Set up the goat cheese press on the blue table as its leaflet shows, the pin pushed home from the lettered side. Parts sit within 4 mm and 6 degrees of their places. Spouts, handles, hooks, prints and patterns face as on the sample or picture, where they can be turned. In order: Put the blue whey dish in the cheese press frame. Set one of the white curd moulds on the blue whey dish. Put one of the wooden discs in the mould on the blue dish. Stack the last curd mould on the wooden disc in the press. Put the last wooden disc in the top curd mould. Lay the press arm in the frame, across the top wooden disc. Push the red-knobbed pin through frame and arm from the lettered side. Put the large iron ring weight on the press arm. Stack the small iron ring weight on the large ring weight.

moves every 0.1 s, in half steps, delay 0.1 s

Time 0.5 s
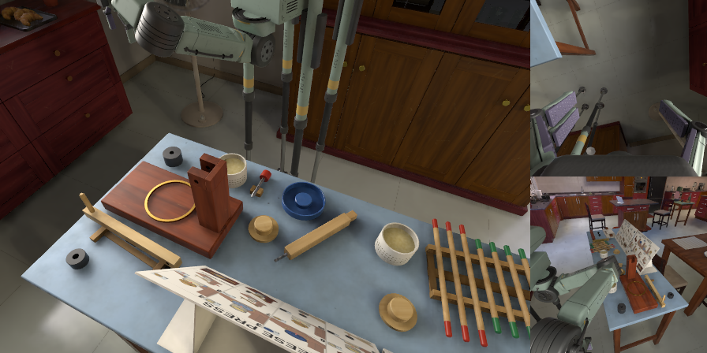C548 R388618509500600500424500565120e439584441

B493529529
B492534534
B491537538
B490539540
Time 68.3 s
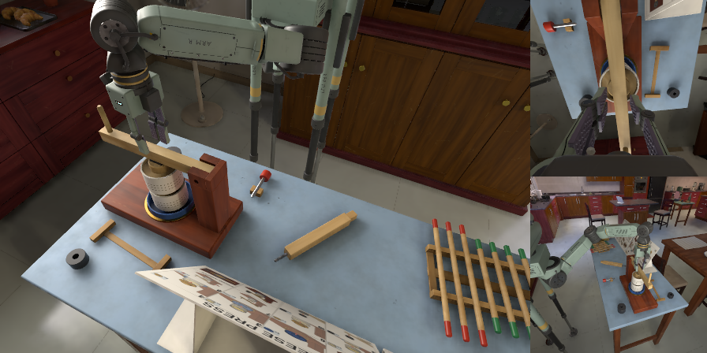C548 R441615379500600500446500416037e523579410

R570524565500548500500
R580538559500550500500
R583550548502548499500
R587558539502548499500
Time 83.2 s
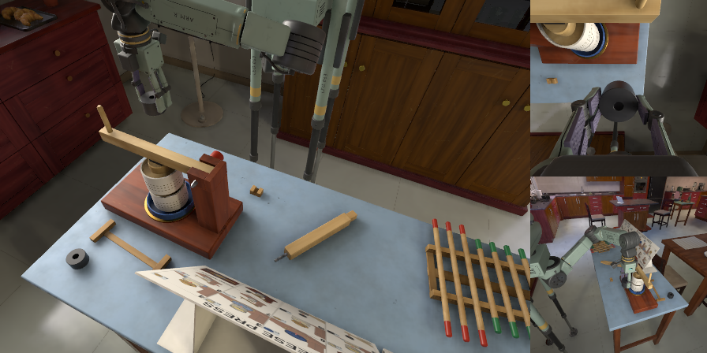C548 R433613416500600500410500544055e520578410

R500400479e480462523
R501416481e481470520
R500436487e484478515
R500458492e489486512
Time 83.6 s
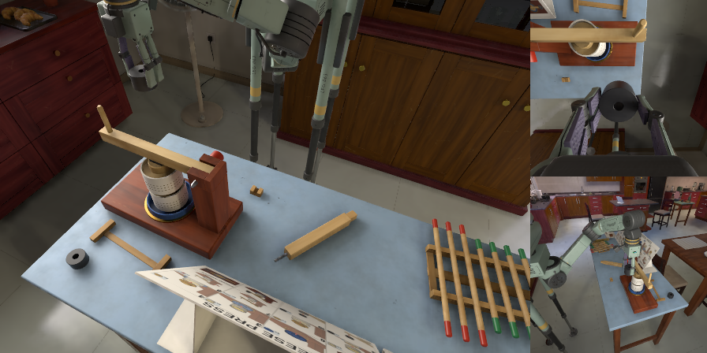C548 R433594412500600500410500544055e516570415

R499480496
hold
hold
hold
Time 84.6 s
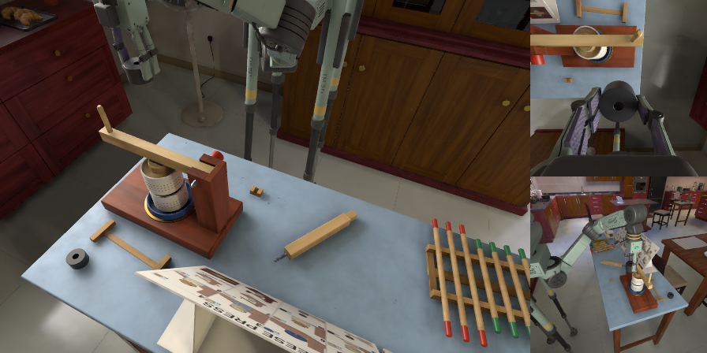C548 R431590410500600499410500544055e512568414

B549483500
R500498500 B547484500
B535488500
B520493500
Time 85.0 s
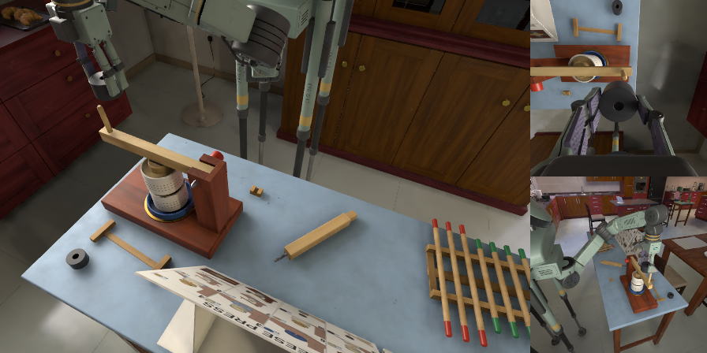C548 R417591395500600500410500544055e499568400

hold
hold
hold
hold
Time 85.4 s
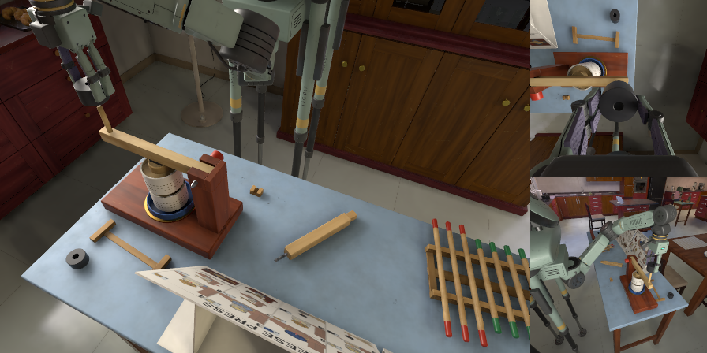C548 R413590391500600500410500544055e495568396

hold
hold
hold
R501500502
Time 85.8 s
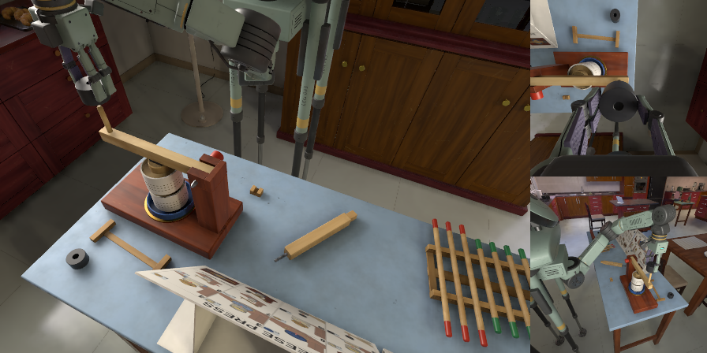C548 R414591391500600500410500544055e495568396

R499506502
R499508502
R500508500
hold
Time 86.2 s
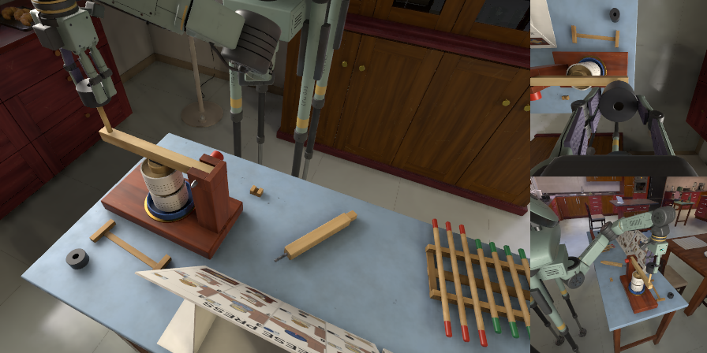C548 R413592391500600500410500544055e495569395

R502500499
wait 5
R501496502
hold
hold
R501494502
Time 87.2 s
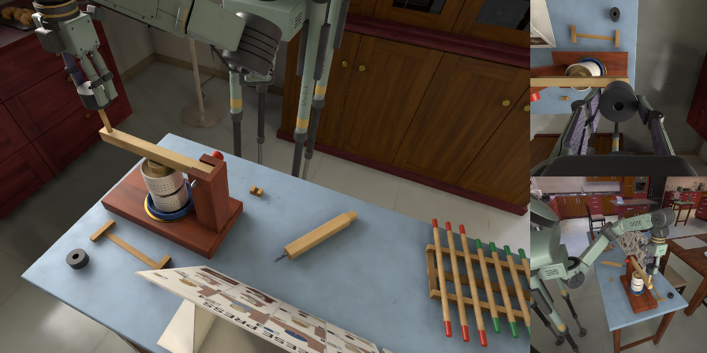C548 R413593391500600500410500544055e496570395

hold
R501496502
R499504498
R498512499
R498518499
R500520500
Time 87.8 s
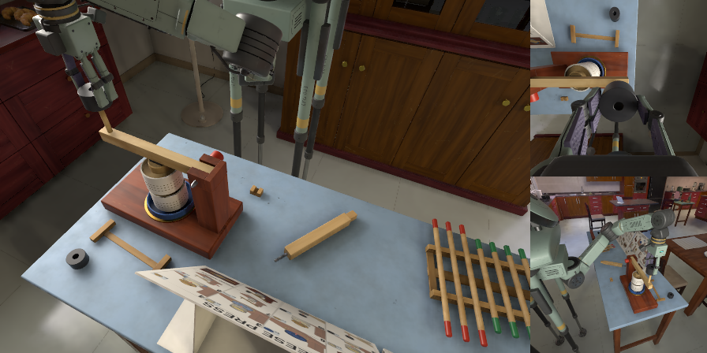C548 R413595391500600500410500544055e496570394

R502526499
R502534501
R502542501
R502546501
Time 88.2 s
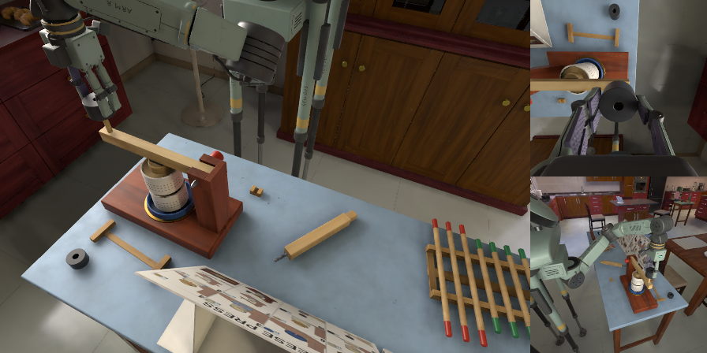C548 R413602391500600500410500544055e498573393

R502542501
R502536501
R502526501
R502520501500500500515
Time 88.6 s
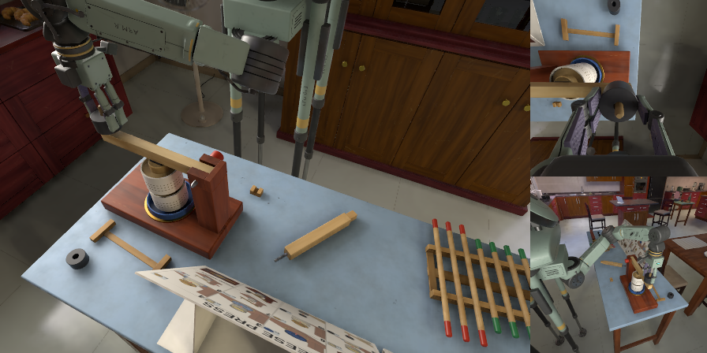C548 R414611391500600500410500544055e500578390

R502510499
hold
hold
hold
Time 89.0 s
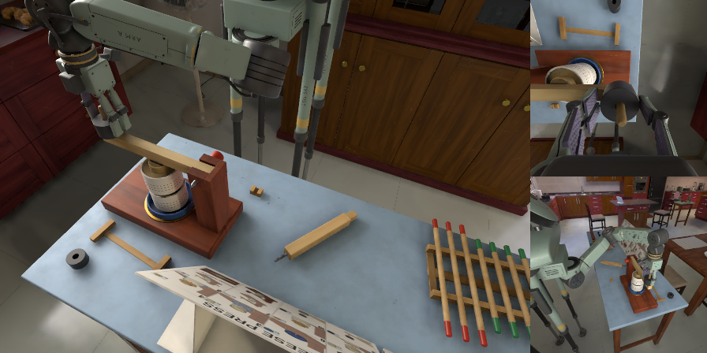C548 R414614391500600500410500543068e501579389

hold
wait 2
R500488500
R500474500
R500456500
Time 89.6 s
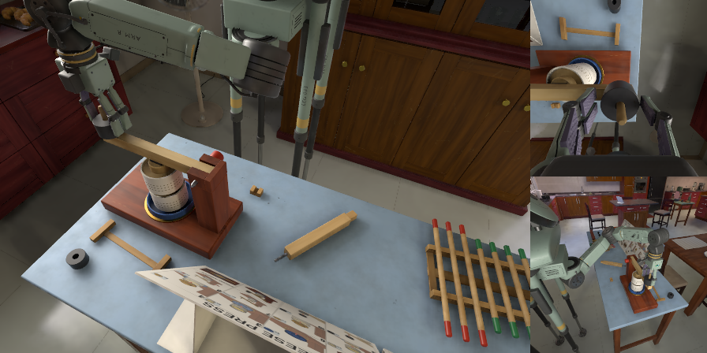C548 R414613391500600500410500544070e500579389

R498450499e489474514
R492456481e483478511
R485478463500500500490e476492505
R476516440
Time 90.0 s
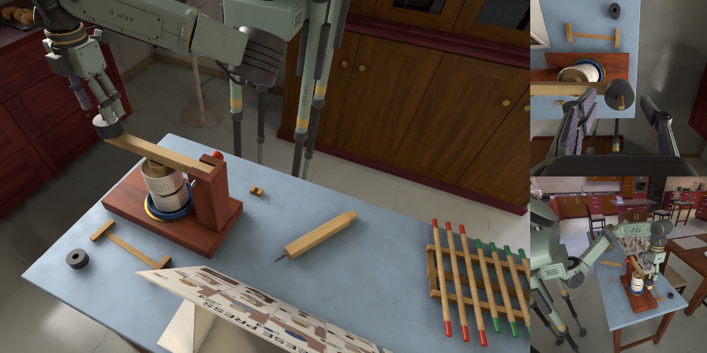C548 R413603389500600500410500544070e498574392

R470550428
R469568424
R469572424
R469574424
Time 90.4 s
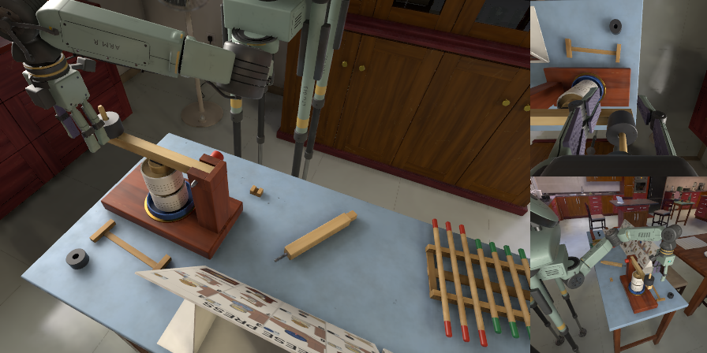C548 R407613374500600500410500544060e492579389

R469576426
R470578428
R471580430
R472582429
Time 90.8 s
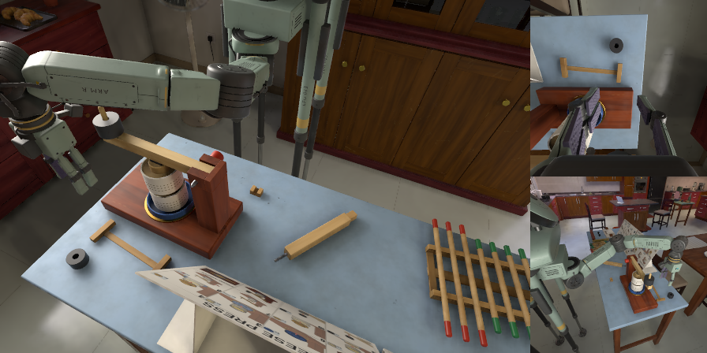C548 R400629359501600501410500544060e485589386

R473582431
R472584435
R474584441
R480580454
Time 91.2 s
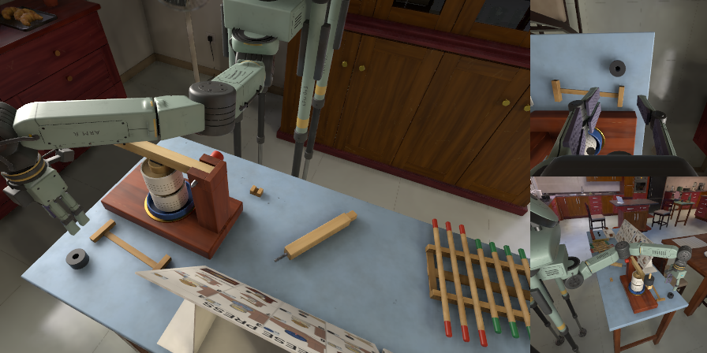C548 R395646345500600501410500544060e476598384

R488572468
R493552485
R496536495
R498516499
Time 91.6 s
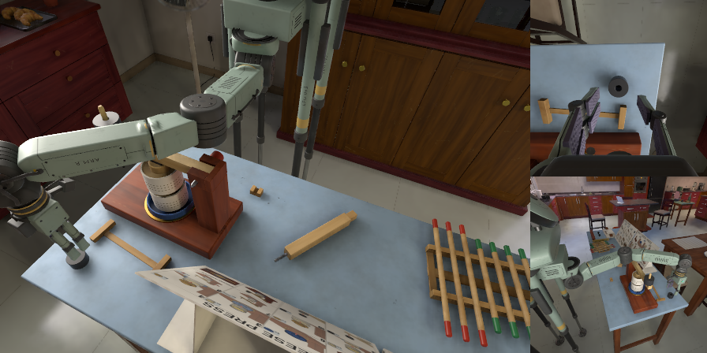C548 R392660339500600500410500544060e470606384

R500506500
hold
hold
R499508498
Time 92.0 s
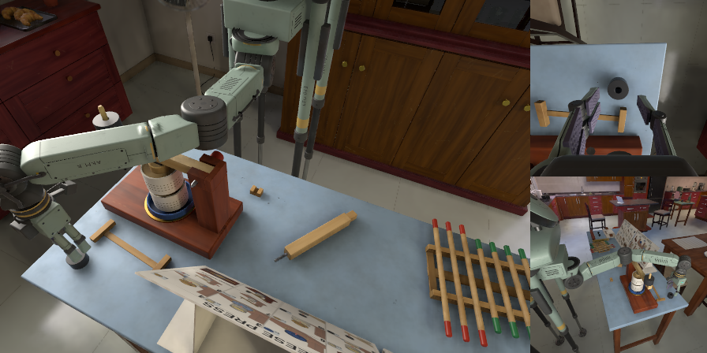C548 R392661339500600500410500544060e471607383

R499516498
R499530498
R499536498
R499538498
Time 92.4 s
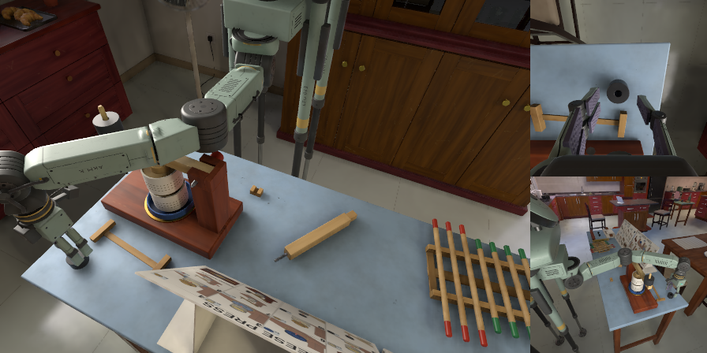C548 R392666339500600500410500544060e471609383

R499536498
R500542500
R499504496500500500500
hold
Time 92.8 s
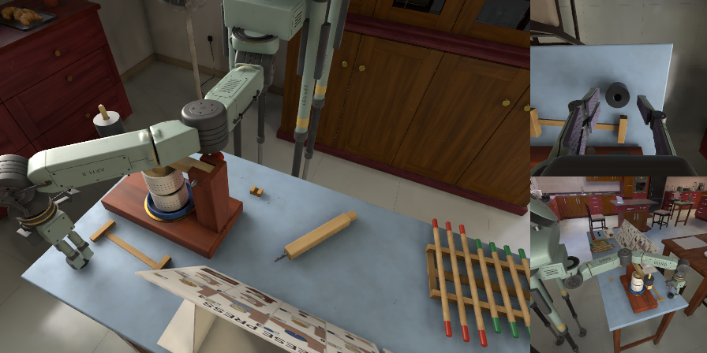C548 R392667338500600498410500544060e471611383

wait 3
R499502498500500500500
hold
R500502500e501488502
Re499480502
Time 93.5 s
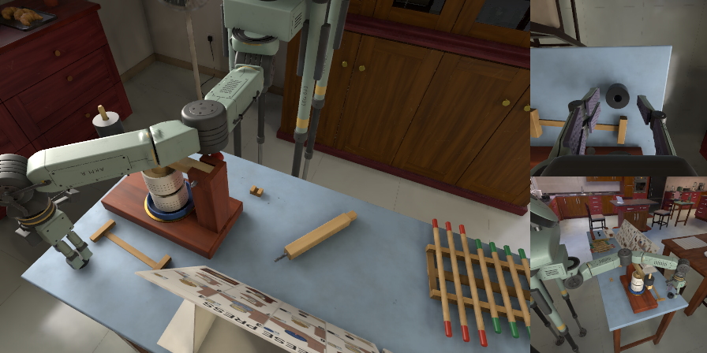C548 R392667338499600498410500544060e471610383

hold
hold
hold
hold
hold
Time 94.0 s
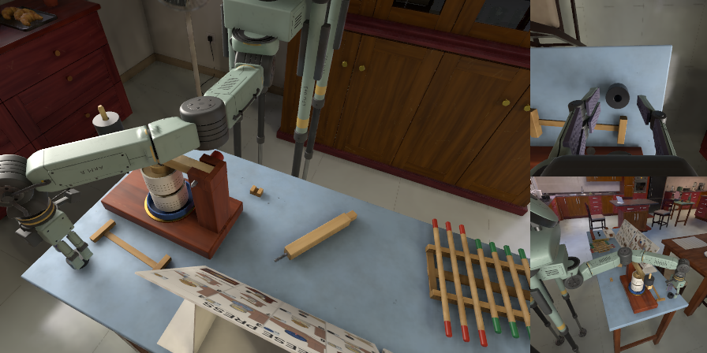C548 R392667338499600498410500544060e471608383

Re497482503
Re494462508
Re491452513
Re488454514
